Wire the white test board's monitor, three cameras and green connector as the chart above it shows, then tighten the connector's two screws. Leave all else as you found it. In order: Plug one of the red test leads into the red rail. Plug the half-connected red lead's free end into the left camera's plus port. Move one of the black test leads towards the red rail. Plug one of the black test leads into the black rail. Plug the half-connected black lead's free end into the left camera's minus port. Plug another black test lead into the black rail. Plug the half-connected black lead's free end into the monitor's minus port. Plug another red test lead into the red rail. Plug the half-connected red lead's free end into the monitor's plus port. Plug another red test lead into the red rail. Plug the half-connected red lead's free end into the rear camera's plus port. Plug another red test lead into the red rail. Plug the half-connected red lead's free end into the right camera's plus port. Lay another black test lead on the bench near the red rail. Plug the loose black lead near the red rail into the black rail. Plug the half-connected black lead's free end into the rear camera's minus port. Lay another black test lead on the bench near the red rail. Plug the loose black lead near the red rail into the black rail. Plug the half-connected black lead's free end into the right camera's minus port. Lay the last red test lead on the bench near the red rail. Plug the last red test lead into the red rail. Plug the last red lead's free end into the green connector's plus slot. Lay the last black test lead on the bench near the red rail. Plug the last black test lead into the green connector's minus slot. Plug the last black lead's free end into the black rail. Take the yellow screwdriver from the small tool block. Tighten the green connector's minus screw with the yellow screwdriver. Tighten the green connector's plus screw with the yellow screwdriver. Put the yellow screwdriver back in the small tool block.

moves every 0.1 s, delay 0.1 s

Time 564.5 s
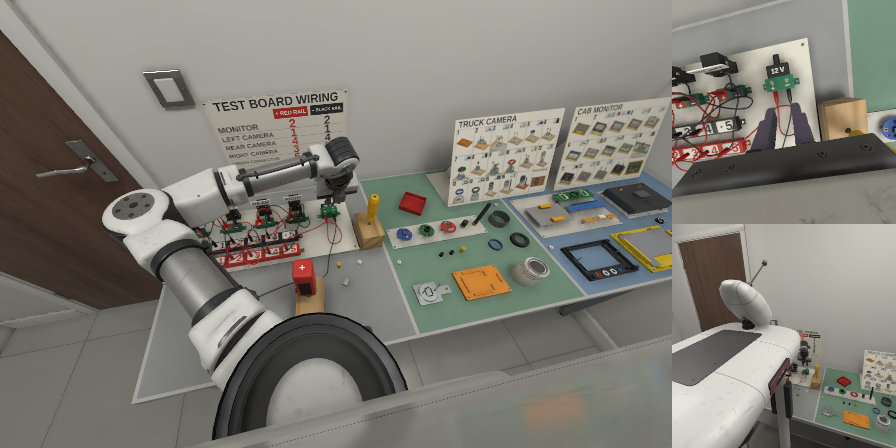C552 R499630374490594532596501528022e429573307 E489552

R474496469506474504500e491492486
R473498469506473505500e491492487
R473498469505473506500
R474498469504473506500e496490493
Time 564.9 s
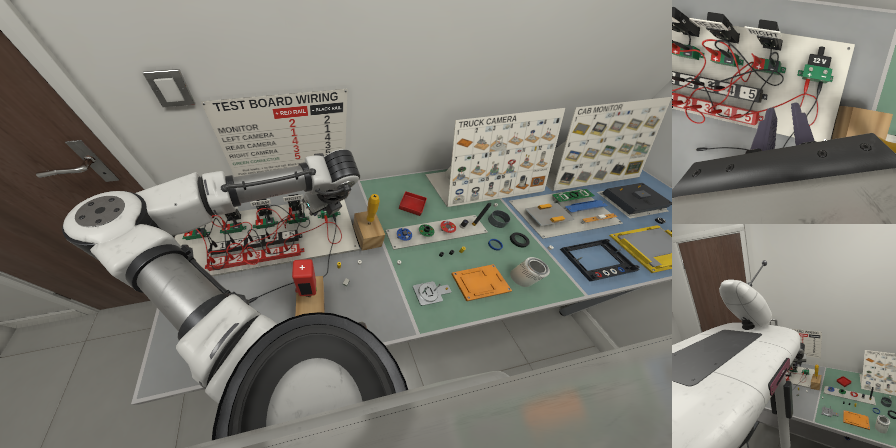C552 R488627361471590533578502562022e425568301 E489552

R473498469503473506500e501472494
R473499468503473507500e506459496
R473500468502473508500e505470497
R473502468501473508500e505477498
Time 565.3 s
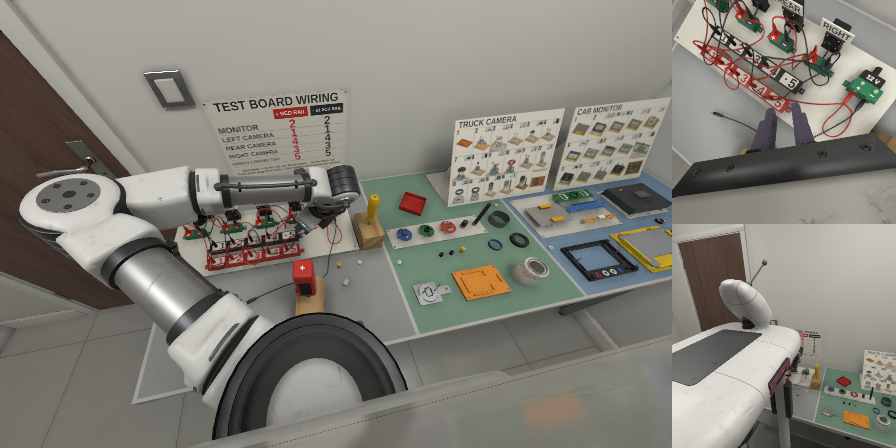C552 R476627347451584523547504588022e425558297 E489552

R473504468500472507500e506479498
R473504468500472507500e502488496
R474505468499473508500e498500496
R474506468498473508500e496501495
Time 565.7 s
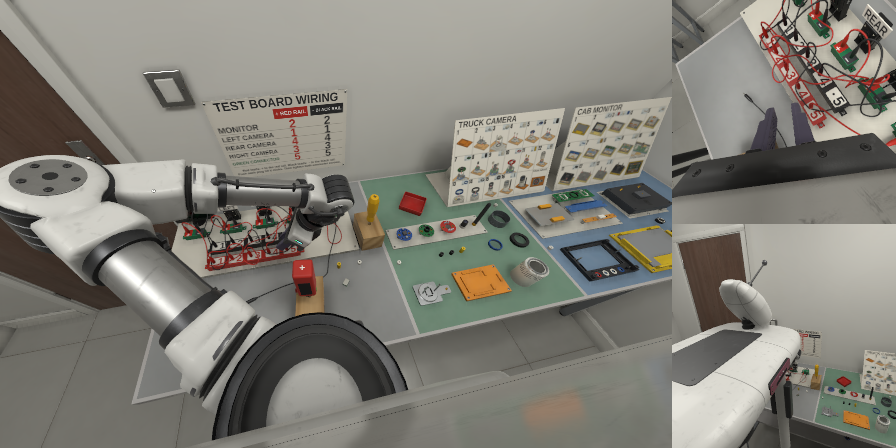C552 R465628333437578500507506600022e426550296 E489552

R473507468497473507500e500489494
R474507468497473507500e499489492
R475512469496475507500e494503492
R478520472496477506500e490515493
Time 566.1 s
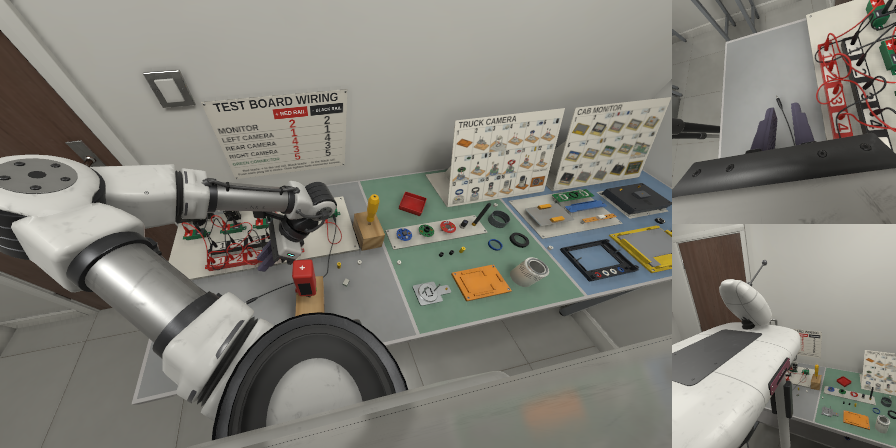C552 R453631319435570471466507594022e425547293 E489552

R487532483498486503500e494522502
R496540494e499527511
R500535500e504517515
R501525500e508504515
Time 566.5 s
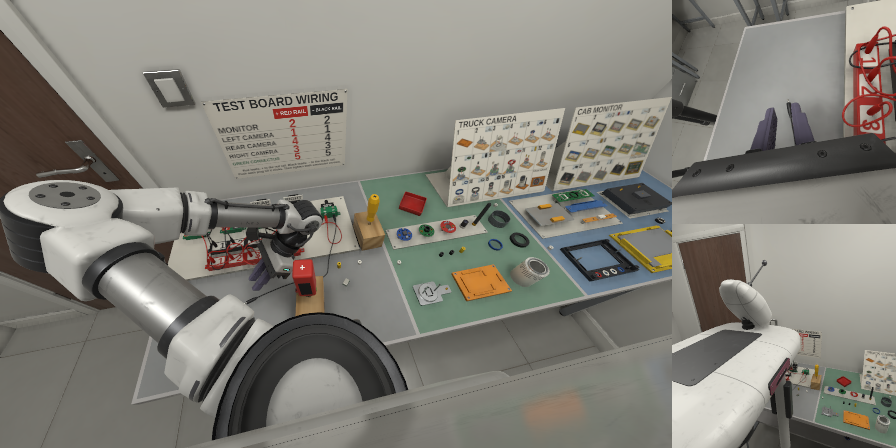C552 R449646312438567458450509586022e423556293 E489552

R500512500500500500500e506499509
R500503500
hold
hold
R495505496
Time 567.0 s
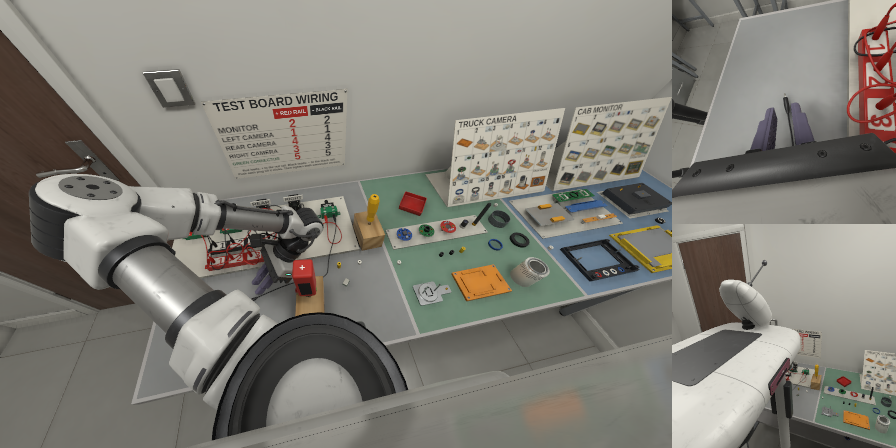C552 R449650313438566458450508586022e425557297 E489552

R489510492500501500500
R486514490
R486516491
R490516493
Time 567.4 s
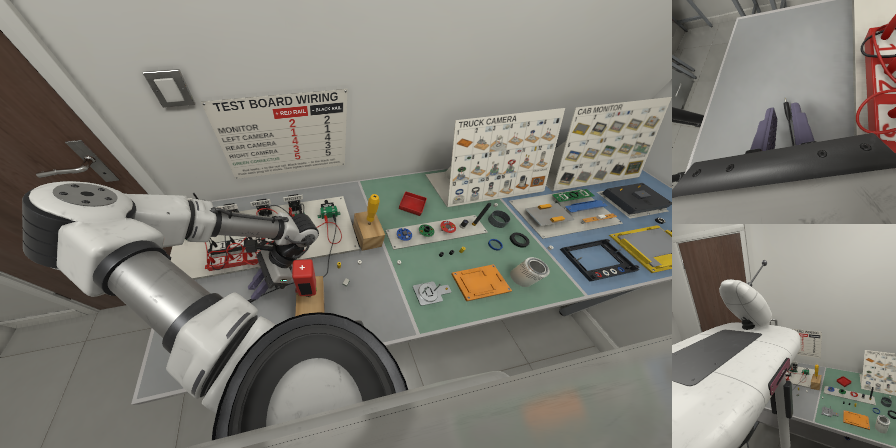C552 R445654310438566458451508587022e423559295 E489552

R495514496
R498509499
R500506500
R501504500
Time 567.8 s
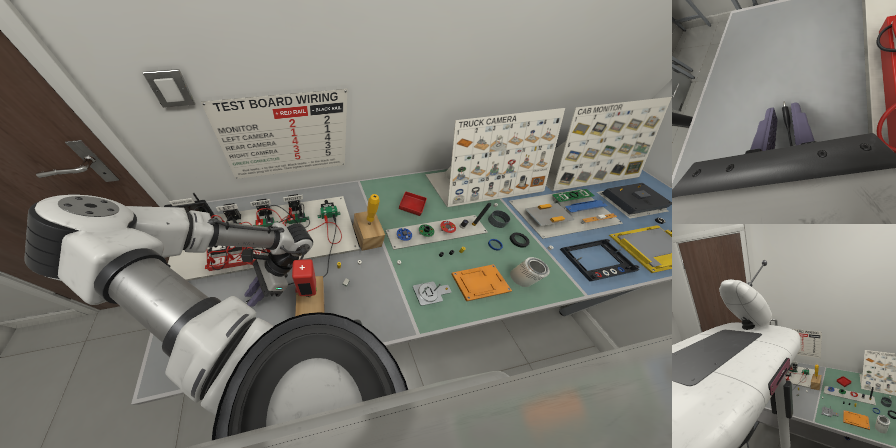C552 R442660308438566458451508587022e422562294 E489552

R500504500
hold
hold
R499501501500501499478
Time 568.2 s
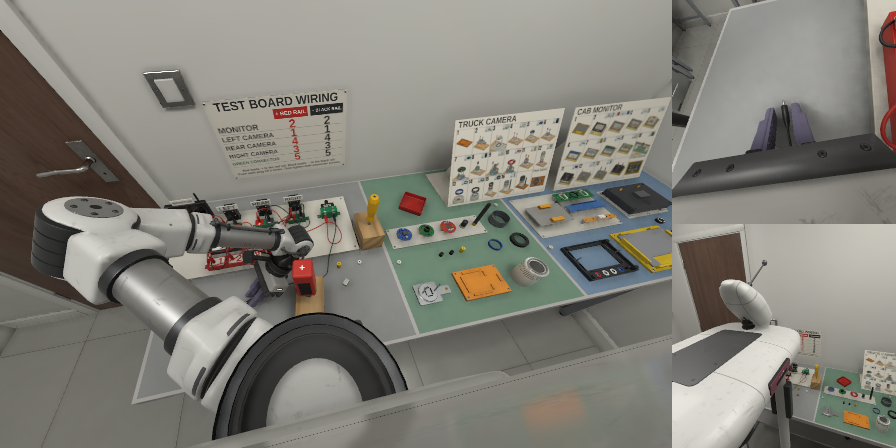C552 R442661308438566458451508587021e422564294 E489552

hold
R499501501500500500500
hold
hold
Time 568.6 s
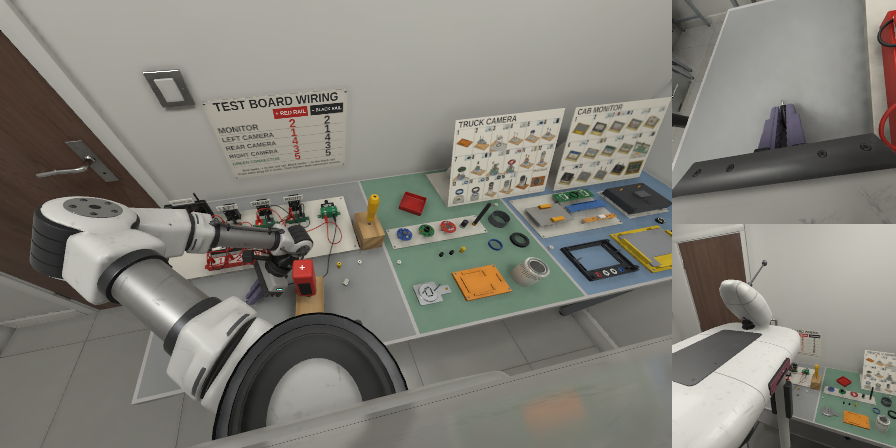C552 R442661308438566458451509587008e422563294 E489552

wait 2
R500488500500500499500
R500475500501499498500e498476488
R500462499505495494500e494463471
R501454500508492488500e490459452
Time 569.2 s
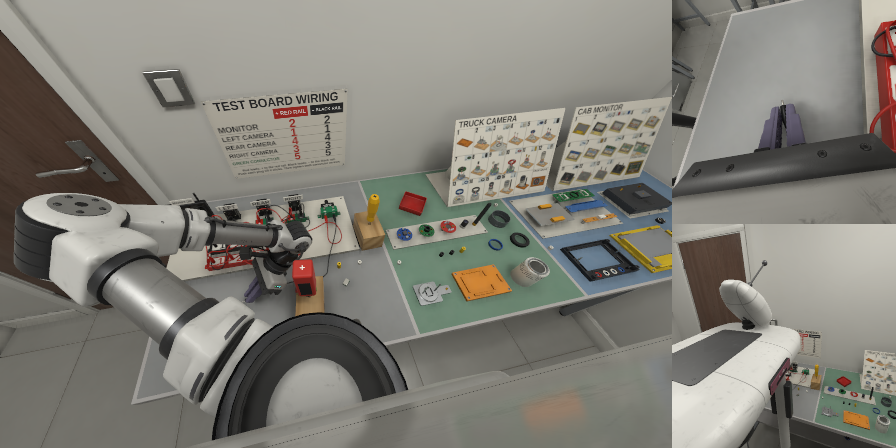C552 R442656308439568459451509587008e421558291 E489552

R501450503511489484500e484472433
R502452507514487482500e485487428
R505462515516486482500e485509438
R509474524517486482500e488520457
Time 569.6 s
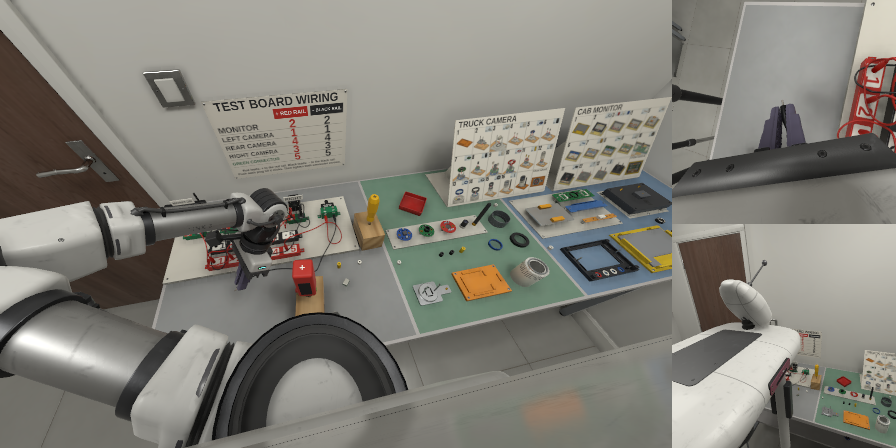C552 R442635309462585464440507580008e416546266 E489552

R511486532518487482500
R514494538519487483500
R515499541520487484500
R515501543521487484500e494530490
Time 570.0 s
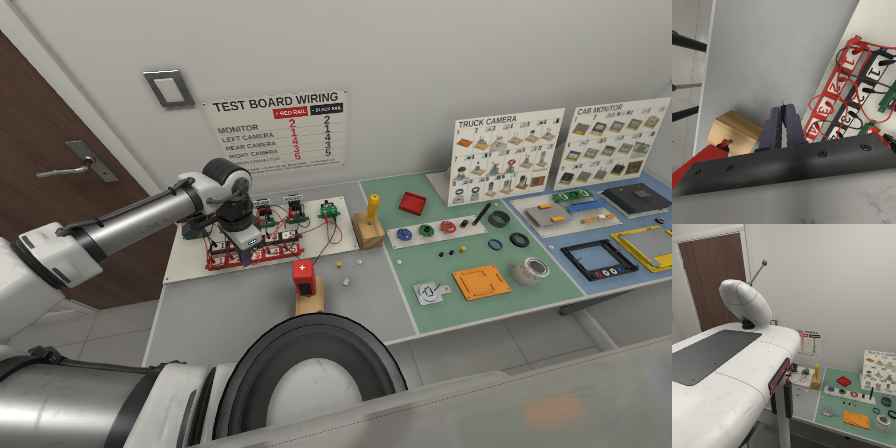C552 R447628322492598485427504568008e411555252 E489552

R516502544522487485500e495531491
R516503543522487486500e496534492
R516504543523487487500e497535491
R516506542524487488500
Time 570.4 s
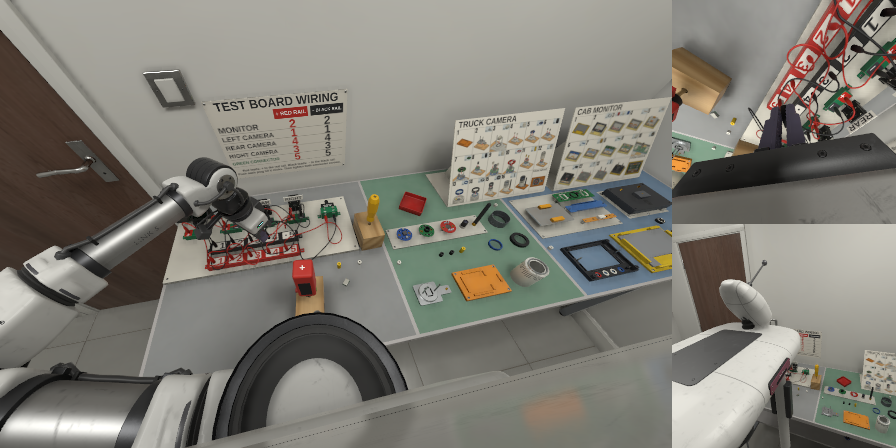C552 R454628341513598516416503553008e409569249 E489552

R515511539525487490500
R513517533524488491500
R509528519519491493500
R504536507513494495500
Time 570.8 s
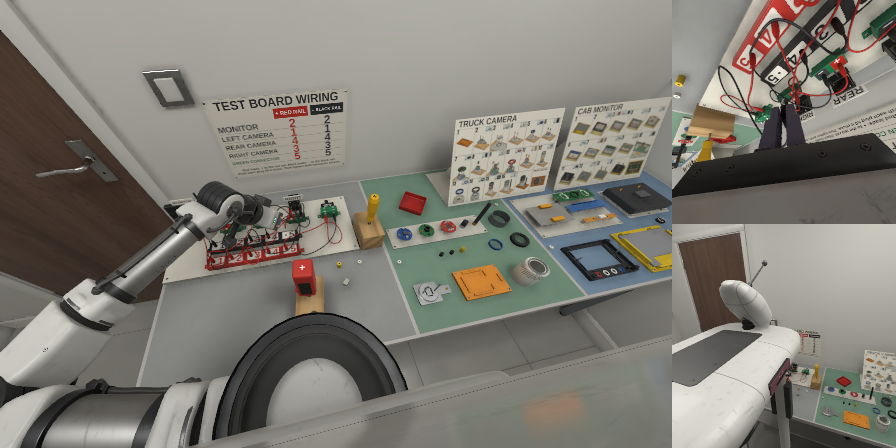C552 R460633357521583552407500537008e409586245 E489552

R502534501507497498500e508531485
R501526499
R501514499
R501505500500500500500
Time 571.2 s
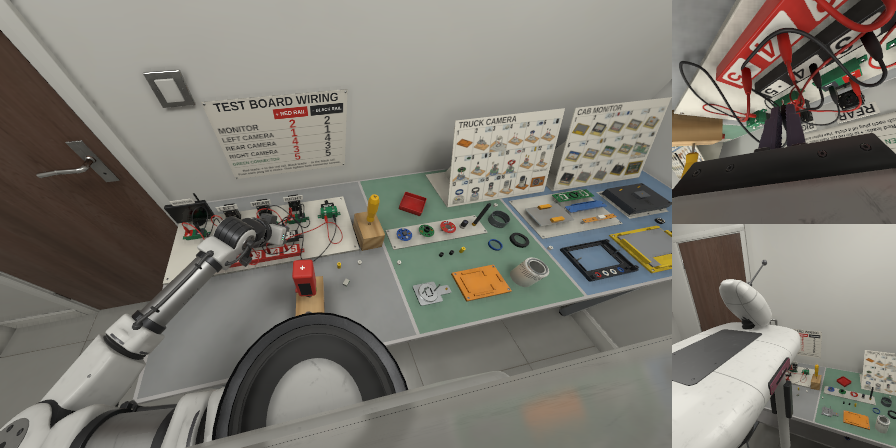C552 R460647359521575563405500532008e413601239 E489552

hold
R500500500
hold
R499504499
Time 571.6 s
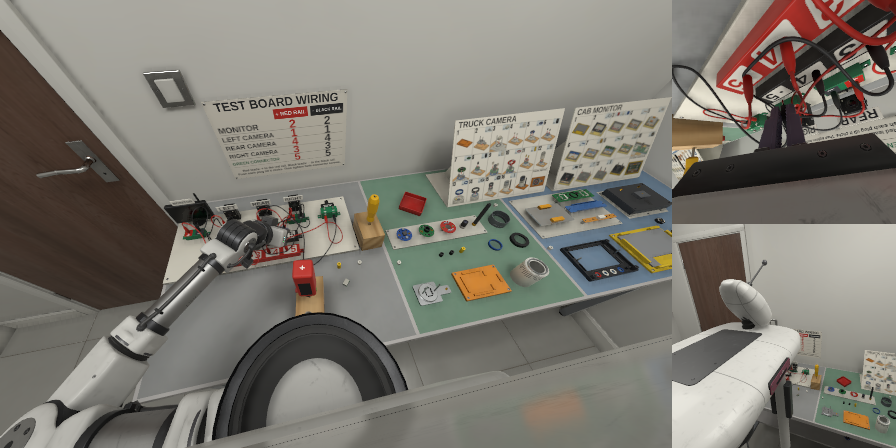C552 R461648359521575563405500532008e413602239 E489552

R499508499
R499508499
R499506499
R500504500
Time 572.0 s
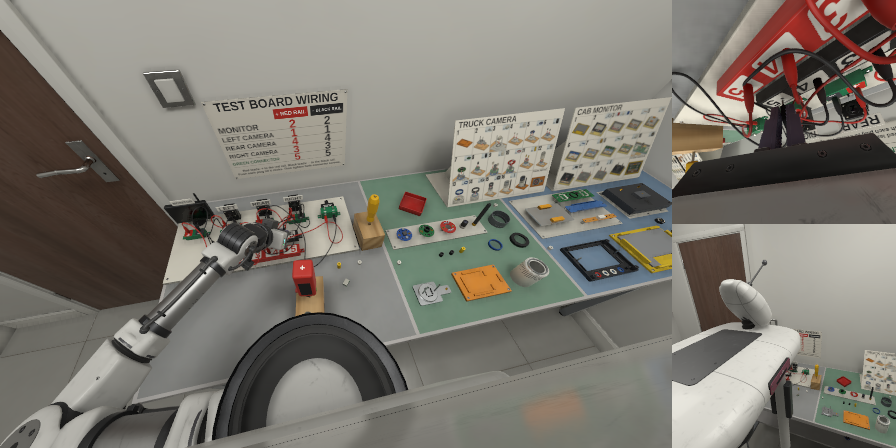C552 R460651359521575563405500532008e413603238 E489552

R500504500
hold
hold
R500502500
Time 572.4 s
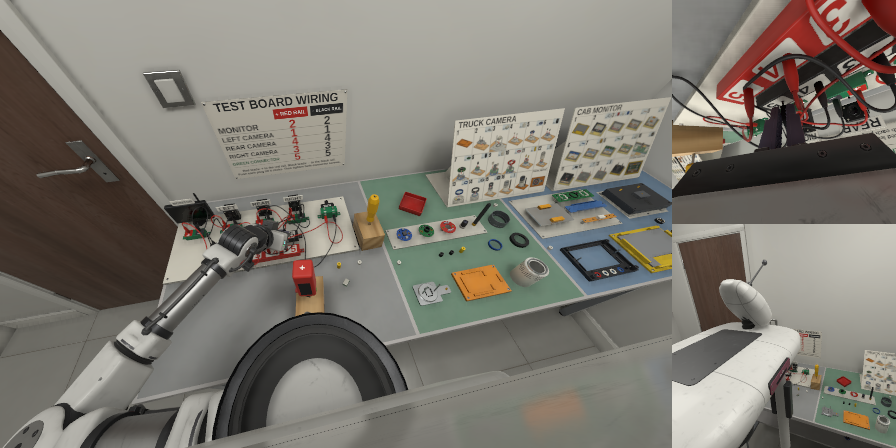C552 R460652359521574563405500532008e414604238 E489552

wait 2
R500504500
R500506500
R499507500
R499507500
R500508500
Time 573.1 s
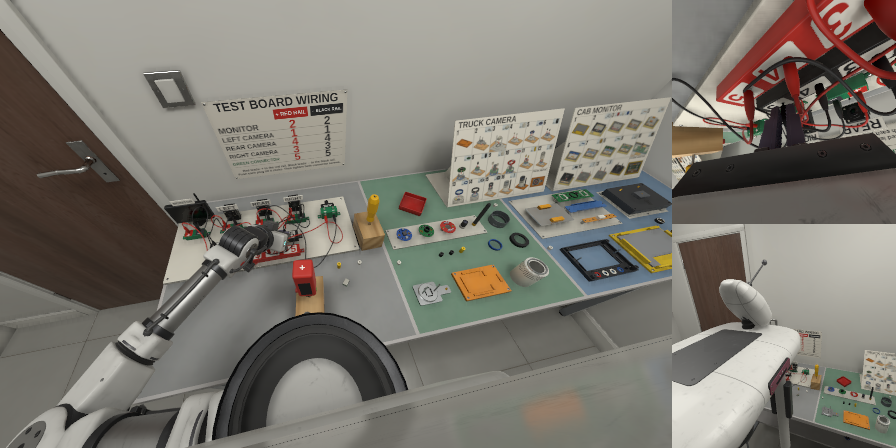C552 R460652359521574564405500532008e414605238 E489552

R500509500
R500510500
R500510500
hold
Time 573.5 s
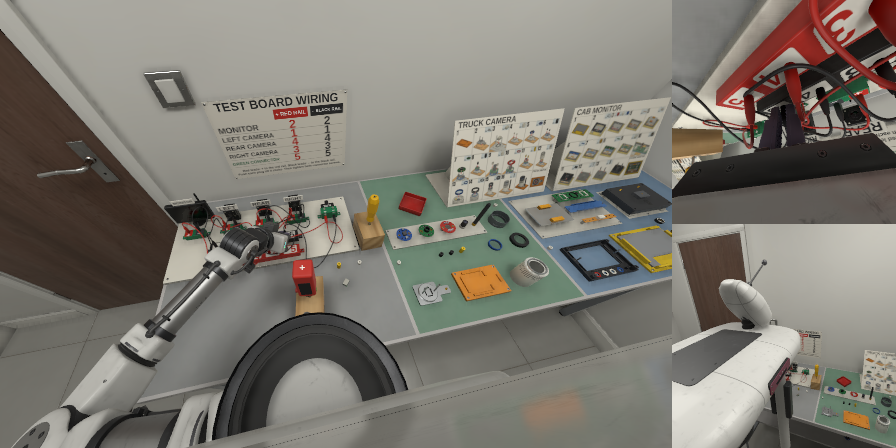C552 R460654359521574564405500532008e414606238 E489552

hold
R500503500
R500499500
R500498500
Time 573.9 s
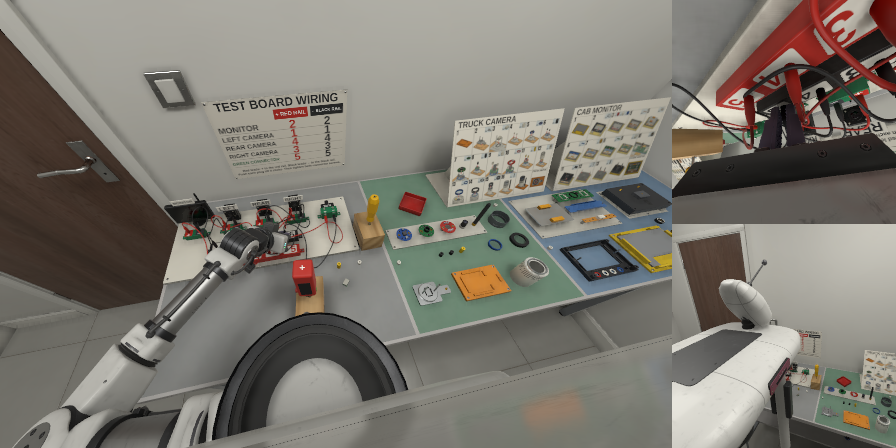C552 R460654359521574564405500532008e414606238 E489552

hold
hold
R499499499501500500511
R499500499
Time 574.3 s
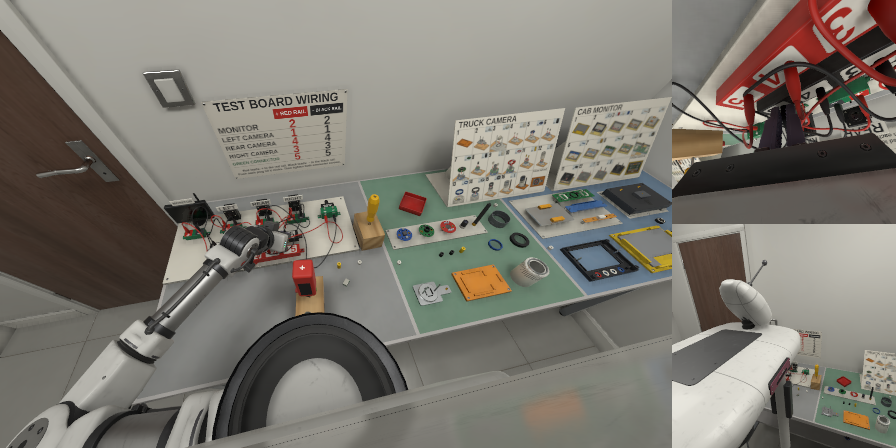C552 R460654359521575563405500532008e414605239 E489552

hold
R500500500
hold
hold
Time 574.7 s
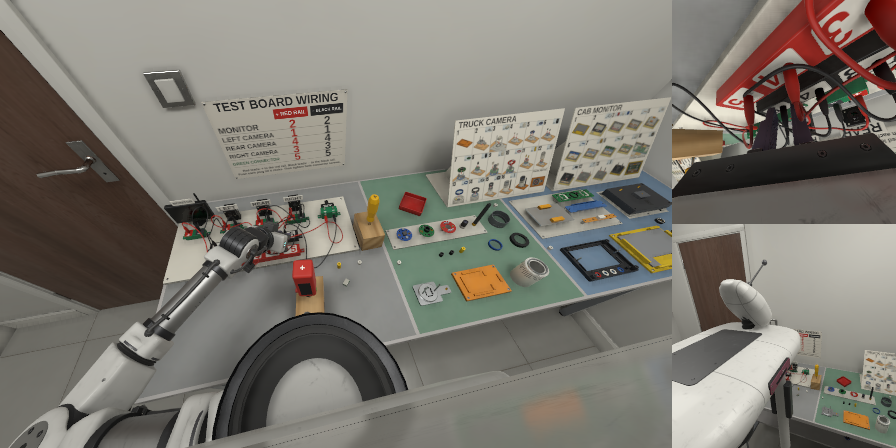C552 R460654359521575563405500532019e414605238 E489552

hold
hold
R498491494
R496480488
R494468484
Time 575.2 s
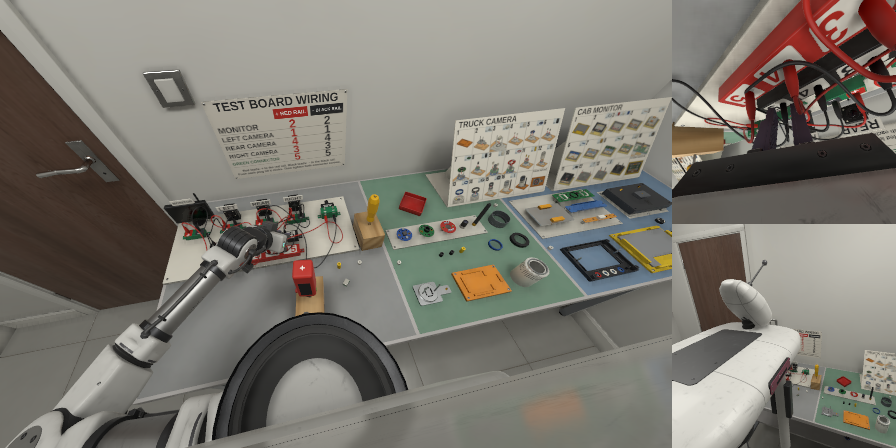C552 R460651357521575563405500532019e414604237 E489552

R494458485500500500535e495469485
R496450490499500500500
R499447495498499500537
R504447499495496501500e493460513
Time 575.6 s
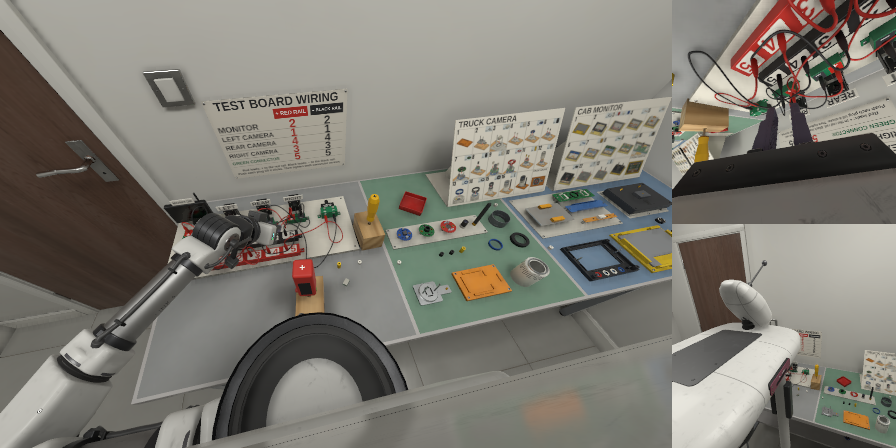C552 R458631351520575563405500531019e412592231 E489552

R511451502491493502500e492451529
R526463505488490503500e494448547
R541475508487489503500e500450564
R548481510487489502500e508454572
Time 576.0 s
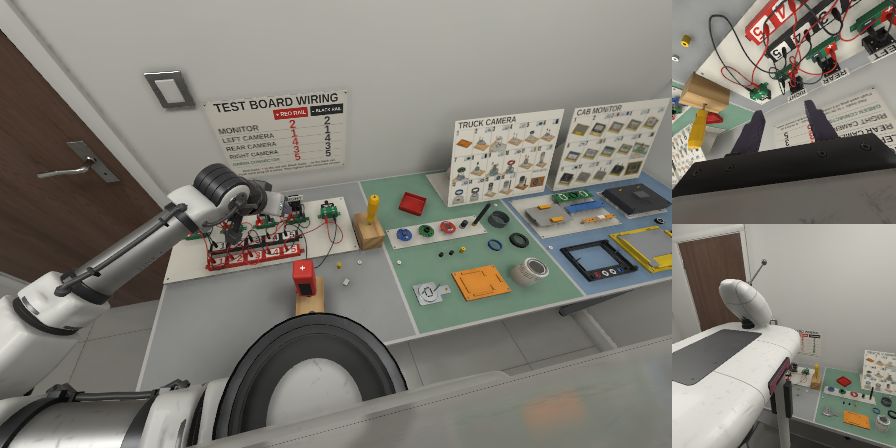C552 R466613353511584553402500520056e409572243 E489552

R549482510486489502500e516456573
R550485509486489501500e525461572
R552488509486489500500e531468569
R553492510486489500500
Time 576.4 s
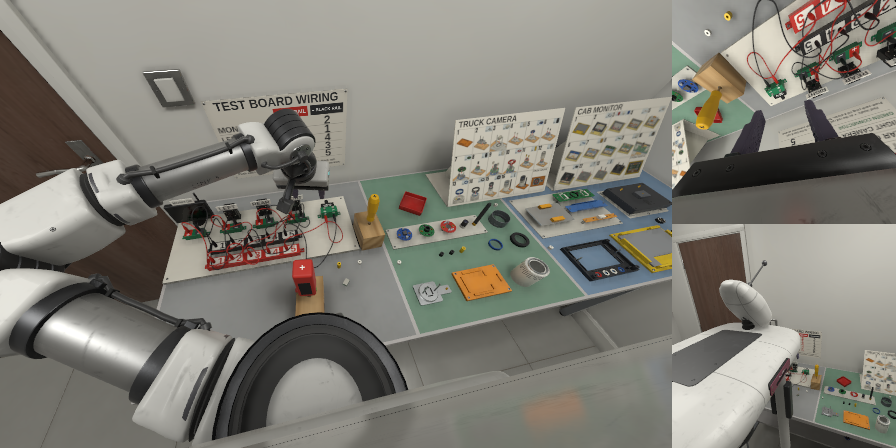C552 R491604357500594533400500501056e420549282 E489552

R554497510486489500500e538497568
R554502509486489499500e540507563
R554506509486490498500e543504554
R550505509488491498500e542501544
